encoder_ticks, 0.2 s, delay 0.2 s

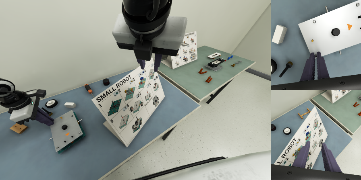R joints 136 24 -98 115 -78 99 116, 416 -122 1203, 50 -29 -82, -51 -86 -1, 36. L joints 90 68 -101 98 -91 79 -41, 449 385 910, 0 0 -100, -95 -31 0, 8. Torso joints 401. Base. Camera 149 -16 1372, 68 -14 -72, -20 -98 0
3601,2316,932,3361,1161,3174,3366,36,3077,2818,900,3168,1011,2951,1577,8,401,0,0,2048

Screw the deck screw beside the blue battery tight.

3601,2315,932,3361,1160,3174,3366,36,3067,2817,913,3166,1007,2957,1002,0,402,0,0,2048
